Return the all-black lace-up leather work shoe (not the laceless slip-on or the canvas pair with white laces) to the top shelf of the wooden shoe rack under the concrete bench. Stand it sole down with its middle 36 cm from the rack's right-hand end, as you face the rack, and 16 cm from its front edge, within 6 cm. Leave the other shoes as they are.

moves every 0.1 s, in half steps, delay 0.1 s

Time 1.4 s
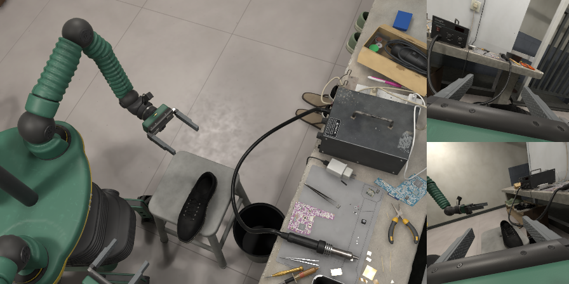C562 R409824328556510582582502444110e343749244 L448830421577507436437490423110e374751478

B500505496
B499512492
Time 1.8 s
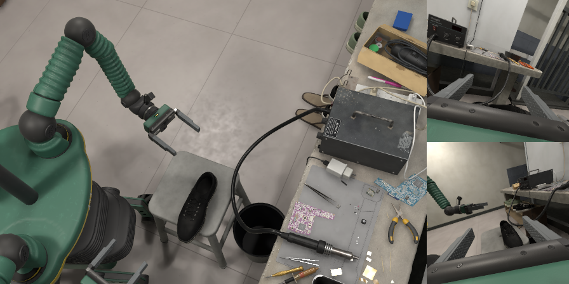C562 R408824328558510581581503442110e340749247 L449829421575507435435491424110e376751480

B498529478
B498534474
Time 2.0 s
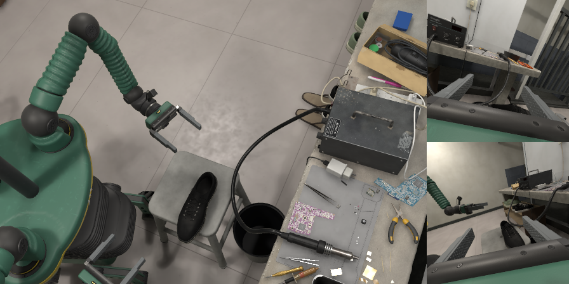C562 R407824331559510580580503440110e337749252 L449829423574507433434491426110e379751484

B497539471
B497544467
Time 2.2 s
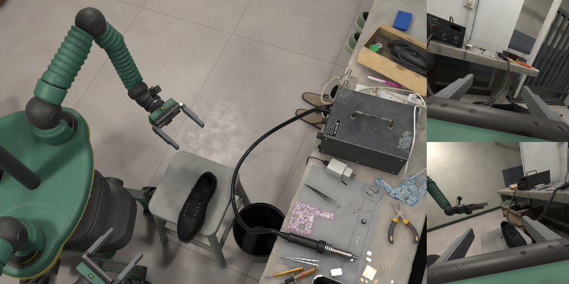C562 R404824336563510577577503436110e332749259 L452829426570507429430490429110e383751489

B497548464
B497552461
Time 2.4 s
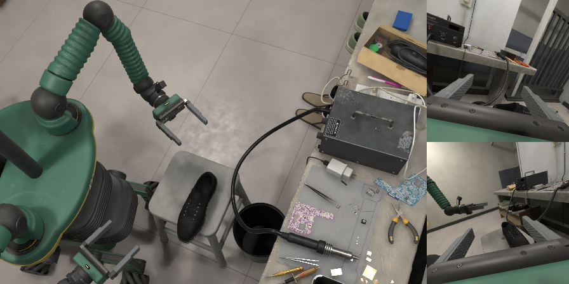C562 R402824342567510573573503432110e326749268 L454829429567507426426491433110e389751495

B496556458
B496560455
